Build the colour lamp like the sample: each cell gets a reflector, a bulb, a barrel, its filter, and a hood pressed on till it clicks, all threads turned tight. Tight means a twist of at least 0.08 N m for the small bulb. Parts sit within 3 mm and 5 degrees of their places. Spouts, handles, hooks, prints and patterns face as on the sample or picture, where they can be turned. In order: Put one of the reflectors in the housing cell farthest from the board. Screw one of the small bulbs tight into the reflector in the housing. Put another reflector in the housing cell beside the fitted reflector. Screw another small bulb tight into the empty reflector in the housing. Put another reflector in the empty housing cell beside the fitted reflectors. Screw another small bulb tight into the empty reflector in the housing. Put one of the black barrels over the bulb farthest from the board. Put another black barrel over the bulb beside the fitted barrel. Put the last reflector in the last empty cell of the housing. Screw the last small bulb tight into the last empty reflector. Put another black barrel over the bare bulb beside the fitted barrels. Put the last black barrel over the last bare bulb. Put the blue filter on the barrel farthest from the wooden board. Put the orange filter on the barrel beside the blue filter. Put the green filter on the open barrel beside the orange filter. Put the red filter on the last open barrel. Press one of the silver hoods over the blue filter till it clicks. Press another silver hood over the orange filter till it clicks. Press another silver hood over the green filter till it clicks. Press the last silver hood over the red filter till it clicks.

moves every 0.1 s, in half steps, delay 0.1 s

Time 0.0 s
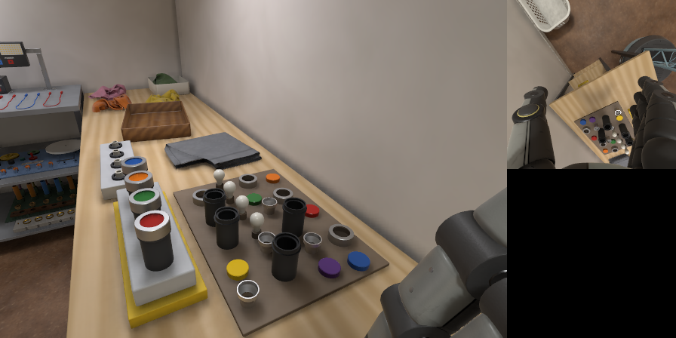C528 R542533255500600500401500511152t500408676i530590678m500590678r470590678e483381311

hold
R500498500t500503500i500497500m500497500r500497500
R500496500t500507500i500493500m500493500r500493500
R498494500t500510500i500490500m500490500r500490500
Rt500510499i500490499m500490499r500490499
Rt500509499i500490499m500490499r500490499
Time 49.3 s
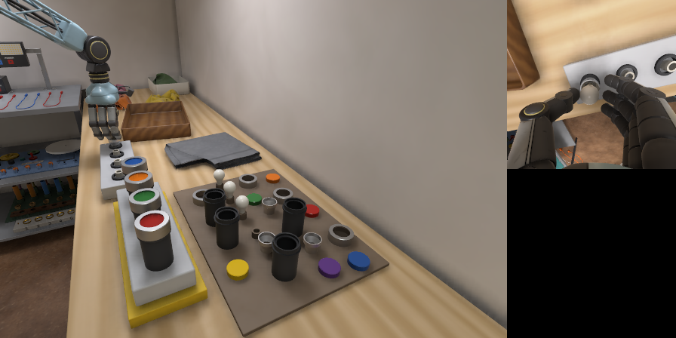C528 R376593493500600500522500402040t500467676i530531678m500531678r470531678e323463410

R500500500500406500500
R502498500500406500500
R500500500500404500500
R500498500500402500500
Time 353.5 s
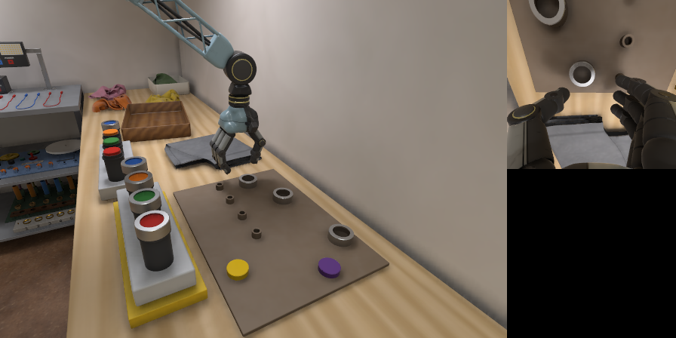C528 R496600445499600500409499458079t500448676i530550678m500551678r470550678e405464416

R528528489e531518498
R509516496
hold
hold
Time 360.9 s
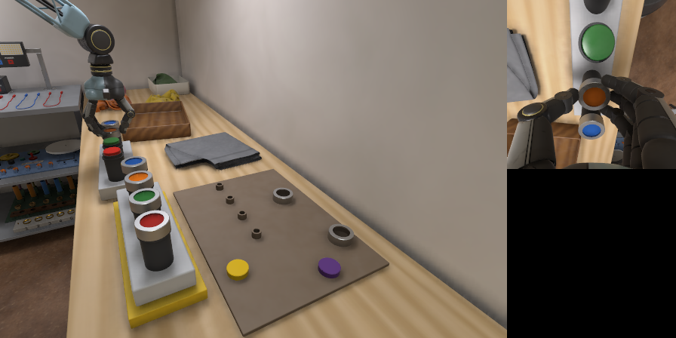C528 R386584474496600498409496458051t500467674i530525676m500542678r470528676e331446403

R498530500
hold
hold
R496520499t500516496i500495499m500485499r500493499
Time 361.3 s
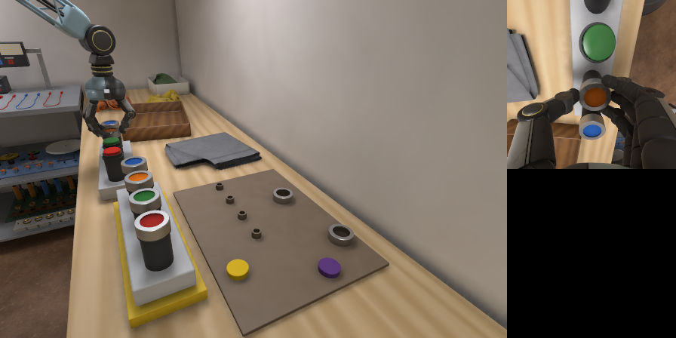C528 R386584474496600498409495458051t500468673i530525676m500543678r470529676e331447403

R496512499t500499500i500499500m500499500r500499500
R498510500i500501500m500501500r500501500
hold
R498508500500500498500t500501500i500501500m500501500r500501500
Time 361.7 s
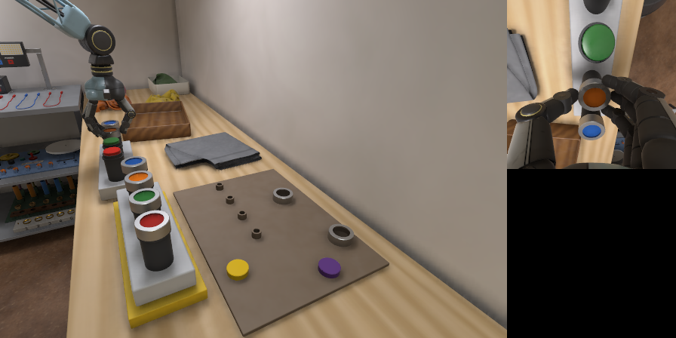C528 R386585474496600498409495458055t500465674i530526676m500544678r470530677e331446403

Rt500501500i500501500m500501500r500501500
Rt500496500i500506500m500505500r500505500
Rt500489501i500517502m500508500r500514501
R500502500t500483502i500524502m500510500r500518501
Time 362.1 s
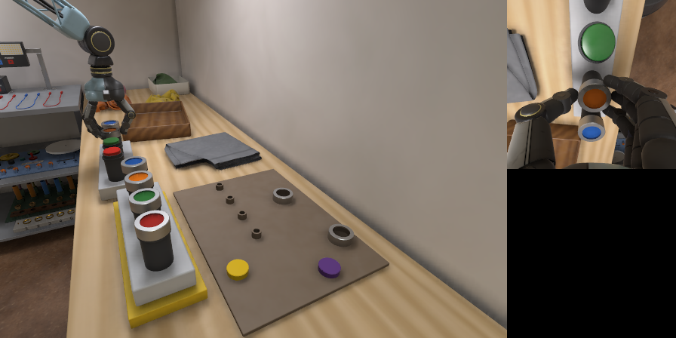C528 R386585474497600498409496458060t500464674i530530676m500547678r470534677e330447403

Ri500517502r500513501
Rt500492501i500508500
Ri500501500m500501500
R500494500t500498500i500501500r500502500
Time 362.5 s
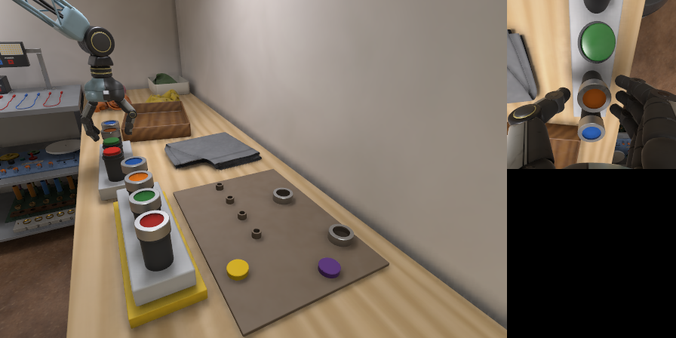C528 R386586474497600498409496458082t500449676i530549678m500555678r470549678e330447403

R502480498m500499500
R511460496m500498500r500501500
R526438491m500497500e517460477
R550428481m500497500
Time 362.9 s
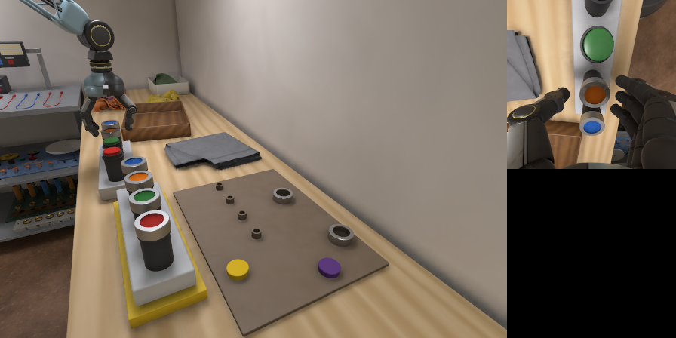C528 R387580474497600498409496458083t500448676i530550678m500554678r470550678e331445402

R583432470m500497500
R607452461500500500500m500497500
R624474456
R631490453500500498500
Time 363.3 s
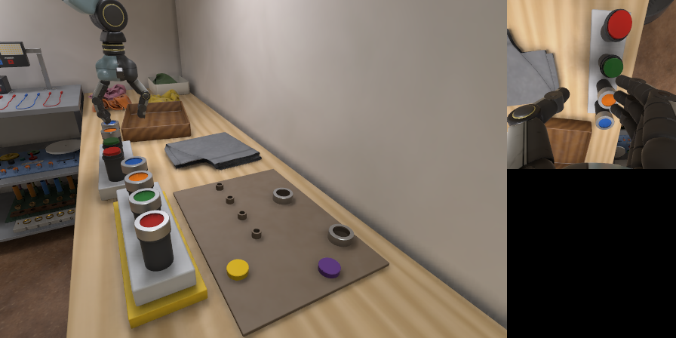C528 R404568467497600499409496458080t500448676i530550678m500551678r470550678e339436398

R633502451
R631510453
R631516453
R631522453500500498500
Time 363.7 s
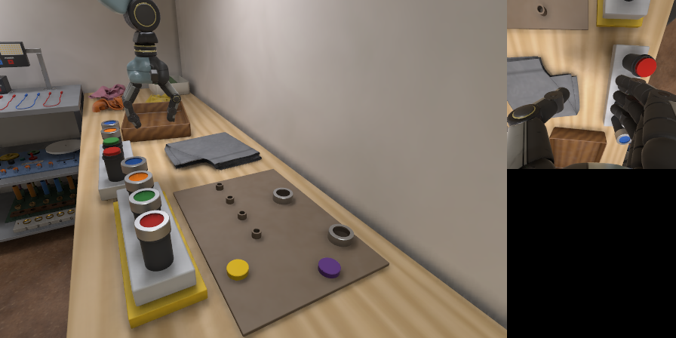C528 R431568457497600499409497458079t500448676i530550678m500551678r470550678e354435401

R631528453e587518522
R628530454e592522521
R629530453500500498500e592524519
R629532453e592530517
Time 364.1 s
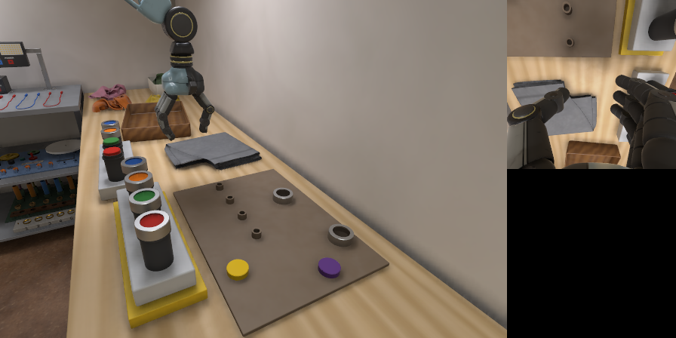C528 R458574448497600499409497458079t500448676i530550678m500550678r470550678e372439406

R628534454e595534513
R628536454501500496500e598538510
R626538454
R624540454
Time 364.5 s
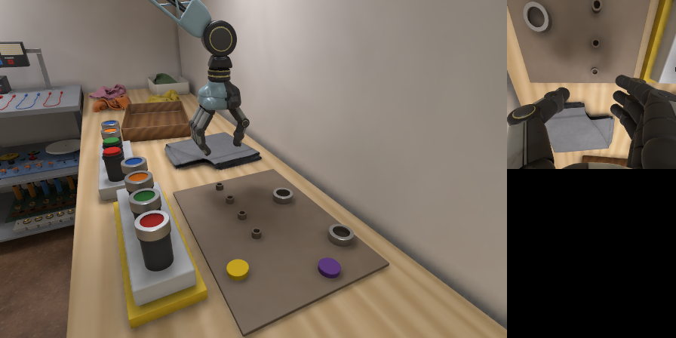C528 R485581438499600499410498457079t500448676i530550678m500550678r470550678e392446409

R624542454
R624546454
R622552455
R609556461503500496500
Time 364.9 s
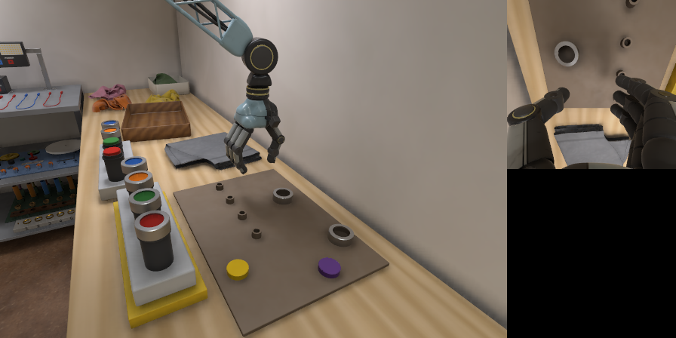C528 R510590428499600499409498458079t500448676i530550678m500550678r470550678e413457409

R589560468
R561552477
R535542488
R513526496
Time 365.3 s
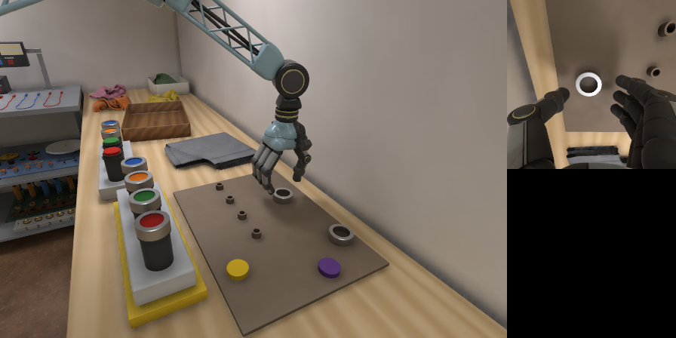C528 R527602422499600499409499457079t500448676i530550678m500550678r470550678e430469408

hold
hold
hold
hold
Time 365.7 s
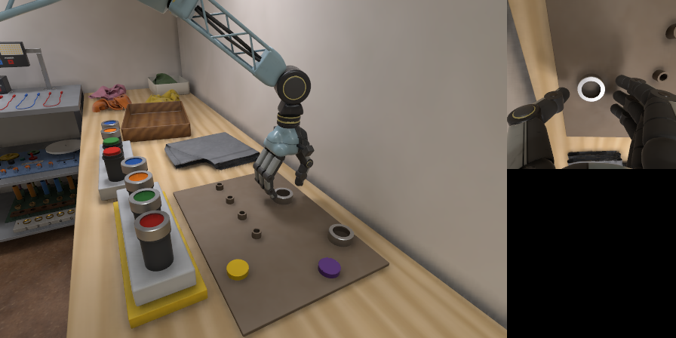C528 R528604422500600500409500457079t500448676i530550678m500550678r470550678e432472408

hold
R500512500t500504500i500497500m500497500r500496500
R500524502t500507500i500493500m500493500r500493500
R500532502t500510500i500490500m500490500r500490500
R500530500t500512500i500489500m500489500r500489500
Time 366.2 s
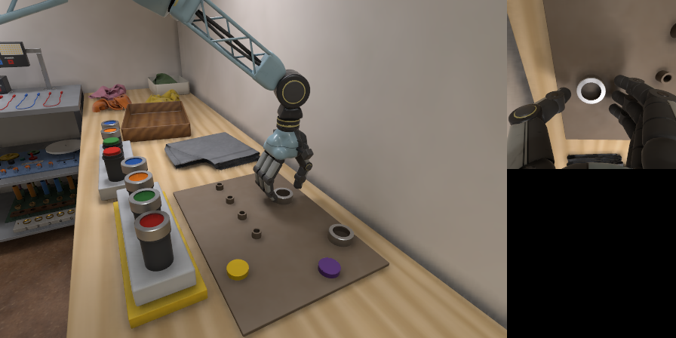C528 R528607422500600500409500457071t500452676i530546678m500546678r470545678e432473408

R500522498t500512500i500488500m500488500r500489500
R500514498t500512500i500488500m500488500r500488500e509504498
R500506500t500499500i500488500m500500499r500488500
Rt500511497i500496499m500492498r500496499
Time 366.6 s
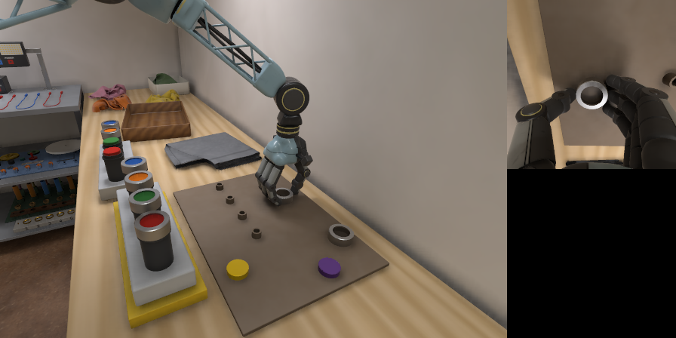C528 R528611422500600500409500458053t500461676i530532678m500539679r470532678e434476408

Rt500525492i500493497m500485496r500493497
Rt500536487i500489495m500478495r500489495
Rt500533488m500476495
Rt500533488i500488497m500471494r500486496
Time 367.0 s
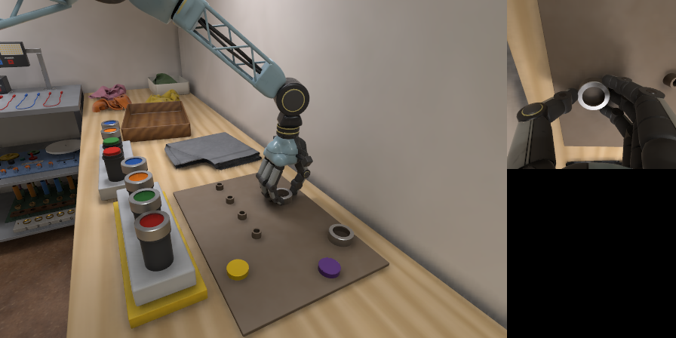C528 R528611422500600500409500458051t500466675i530526676m500541678r470527677e434476408

R498500500
R496488501i500489497
R491472502m500471493
R472448507
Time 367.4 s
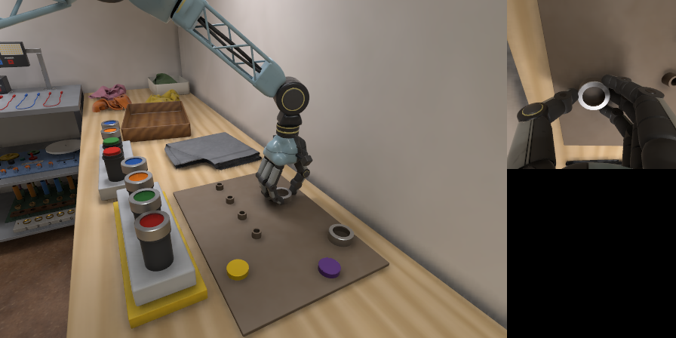C528 R528610422500600500409500457051t500466675i530526677m500541678r470527677e434475408

R452432509
R427430519
R409438522
R394452525
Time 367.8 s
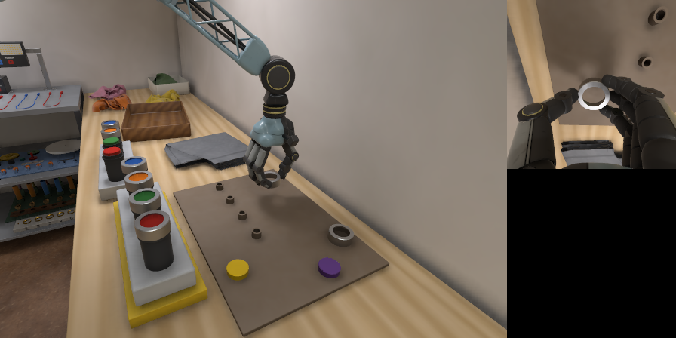C528 R516597425500600500410501457051t500466675i530526677m500541678r470527677e424464409

R389460526497502504500e416444503
R389470528
R389474528
R387476528
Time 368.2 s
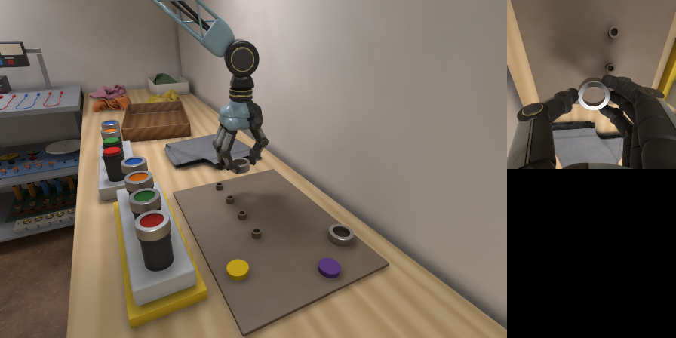C528 R494590430500600500409500458051t500466675i530526677m500541678r470527677e406452409

R385476528
R387478526
R387476526
R387476528499498504500
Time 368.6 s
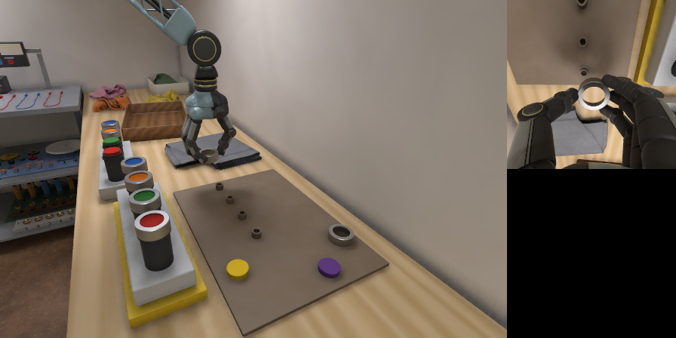C528 R471585436500600500409499458051t500466675i530526677m500541678r470527677e388444409

R387478528
R387478528
R387478528e421472475
R387478526e425474474
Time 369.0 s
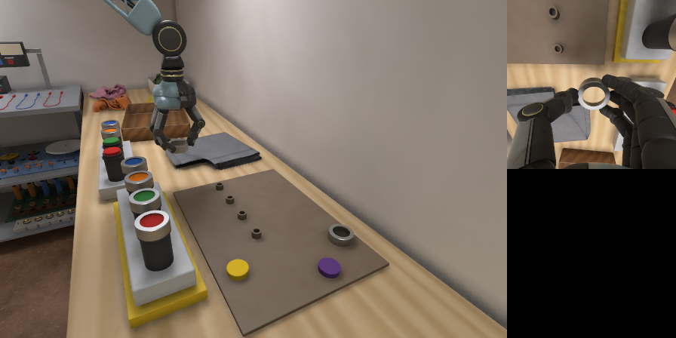C528 R447580442498600499409498458051t500466675i530526677m500541678r470527677e370437405

R389480526e425478474
R387482528498500502500e425482474
R385482528
R385486528
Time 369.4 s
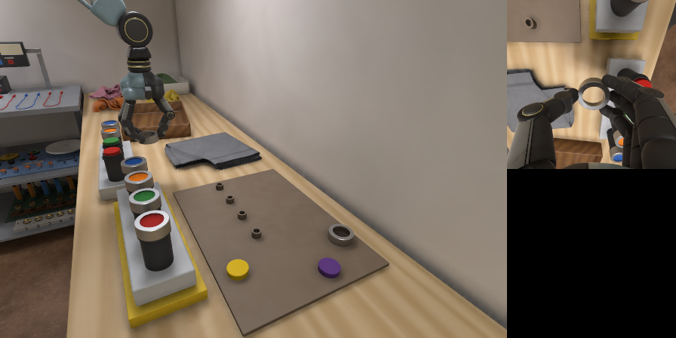C528 R424576448498600499409498458051t500466675i530526677m500541678r470527677e354432399

R387488526500500502500
R394496525
R409502522
R436510517500500502500
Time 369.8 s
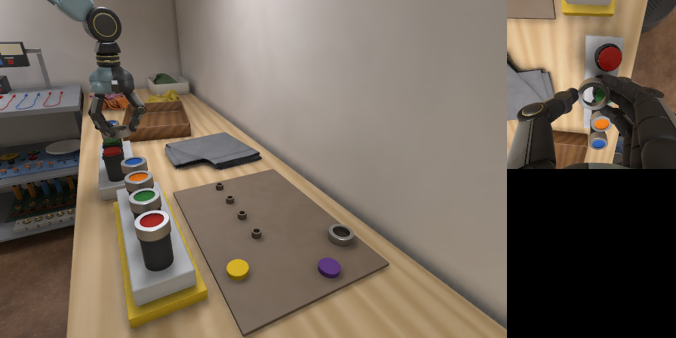C528 R402574453498600498409497458051t500466675i530526677m500541678r470527677e340431394

R464514510
R487512504
hold
hold
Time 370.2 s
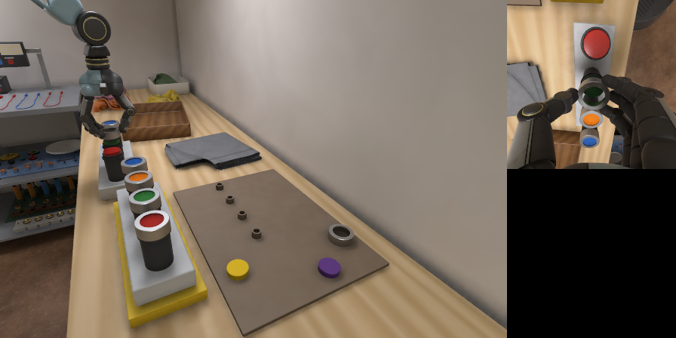C528 R395577455497600498409497458051t500466675i530526677m500541678r470527677e334432393

hold
R500500500
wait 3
R500508500
R498516500500500502500
R500522500
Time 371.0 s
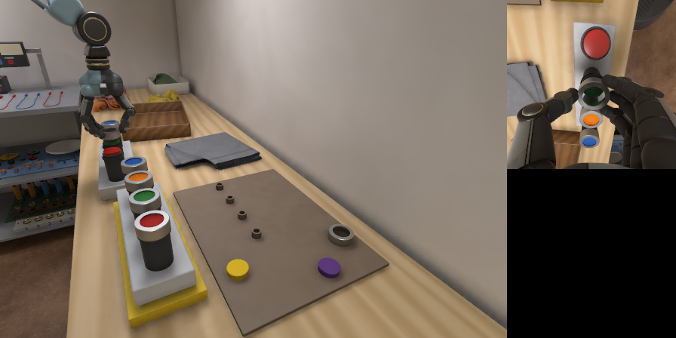C528 R395577455497600498409497458051t500466675i530526677m500541678r470527677e335433394

R500520500
R500516500
R500512500
R500512500
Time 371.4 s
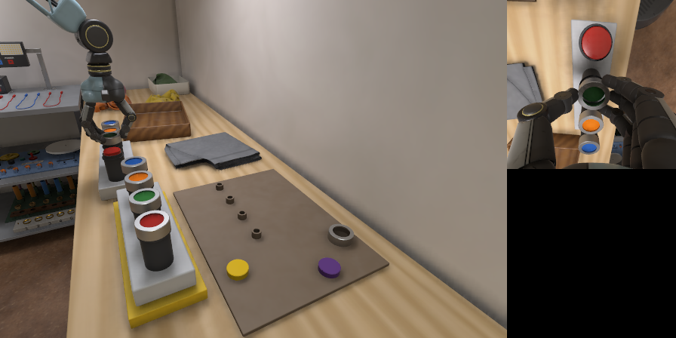C528 R394581455496600498409496458051t500466675i530526677m500541678r470527677e335435396

R500512500502500500500
hold
hold
hold
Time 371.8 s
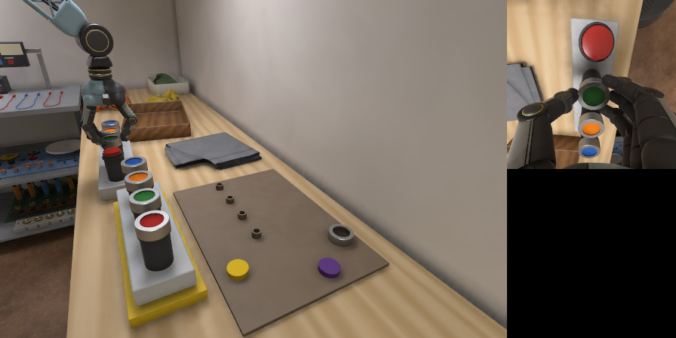C528 R395583455496600499409496458051t500466675i530526677m500541678r470527677e336436397

R500504500
R500510500
R500512500
R500516500
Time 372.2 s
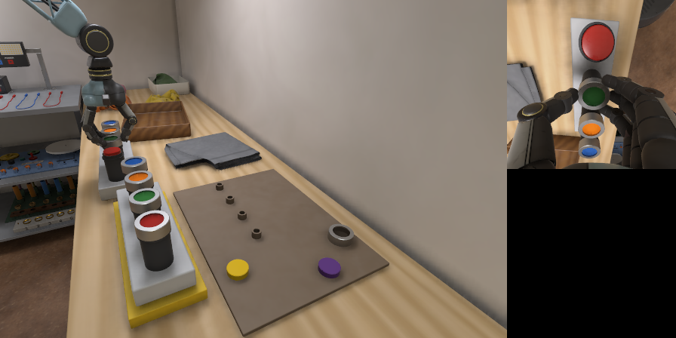C528 R395584455496600499409496458051t500466675i530526677m500541678r470527677e336436397

R500520500
R498524500t500533487m500474494r500487496
R498528500
R498530500
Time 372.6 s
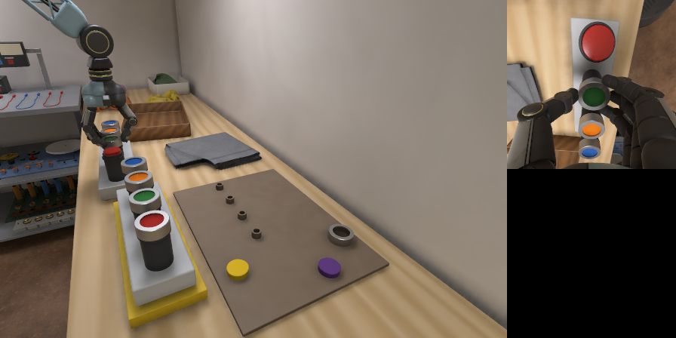C528 R395584455496600499409496458051t500467674i530526676m500541678r470527677e336436398

R496530499
hold
hold
R496520499t500516496i500494499m500486499r500493499
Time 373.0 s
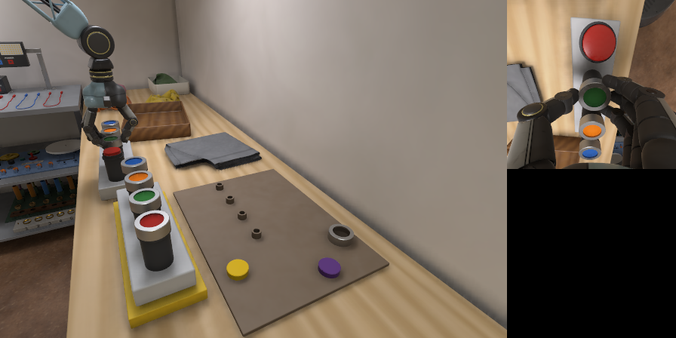C528 R395585455496600499409496458051t500468674i530526676m500542678r470528677e337437398

R496510499t500501500i500500501m500499500r500499500
R496510499t500499500i500501500m500501500r500501500
hold
Ri500501500m500501500r500501500
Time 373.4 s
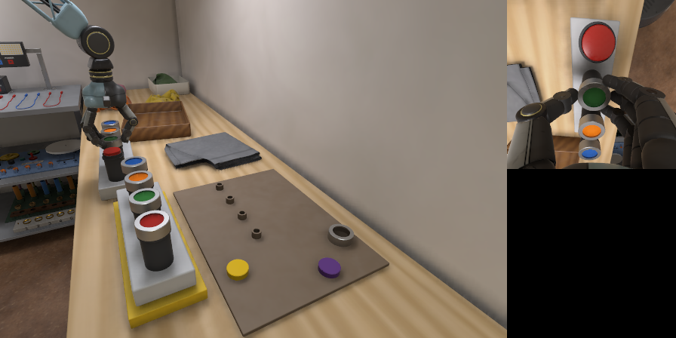C528 R395585455496600499409496458055t500465674i530528676m500544678r470529677e336436398

Rt500501500i500501500r500501500
Rt500497500i500505500m500505500r500506500
Rt500490501i500516501m500508500r500515500
Rt500484501i500521501m500510500r500517501
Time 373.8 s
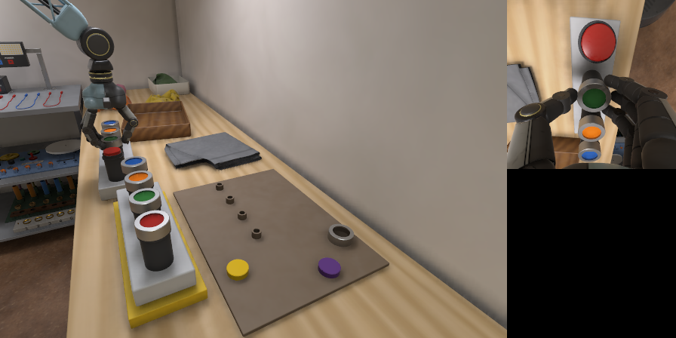C528 R395586455496600499409496458060t500463674i530531677m500546678r470533677e336437398

Rt500485501i500516501m500508500r500514501
Rt500492501i500507501
R500498500t500498500i500501500m500501500r500502500
R502486500t500499500i500501500m500501500r500502500
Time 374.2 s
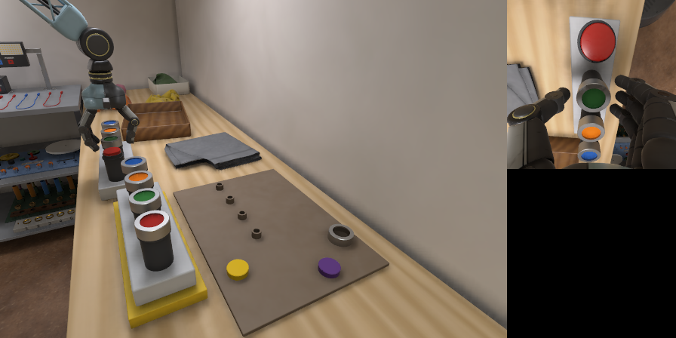C528 R394586455496600499409496458082t500449675i530549678m500555678r470548678e336437398

R504472499m500499500
R518450491
R536438482m500498500
R564440471m500497500
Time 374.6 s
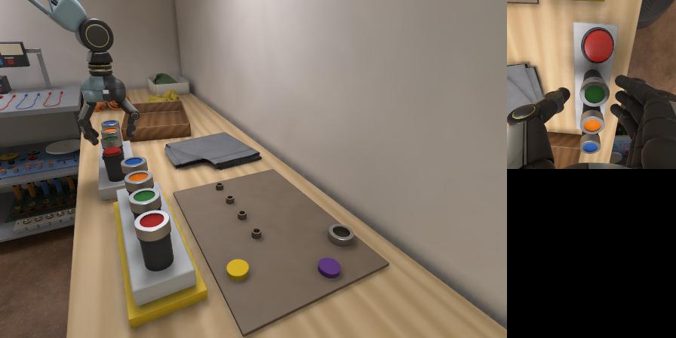C528 R397578454496600499409496458082t500449675i530549678m500555678r470550678e336434395

R593456460m500497500
R613478450m500497500e567480502
R622496445498500498500e575490512
R626510444
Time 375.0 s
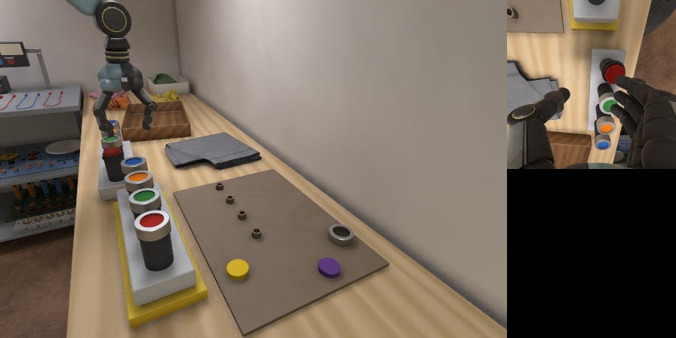C528 R416571445496600499409496458079t500449675i530549678m500551678r470550678e346427392

R626520444m500499500
R627524442
R625524442
R624522444
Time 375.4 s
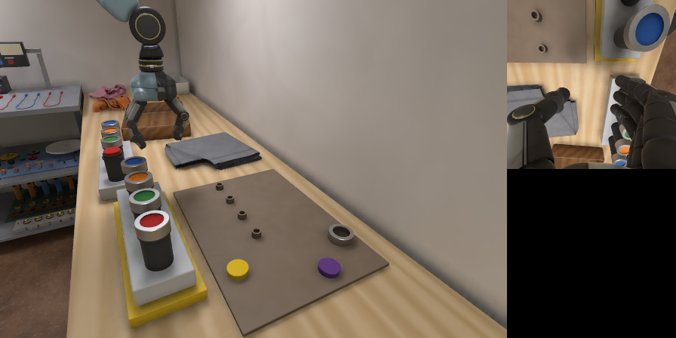C528 R442575433497600499410496457078t500449675i530549678m500551678r470550678e363428397

R624524446
R624524444501500496500
R625522442
R624522444
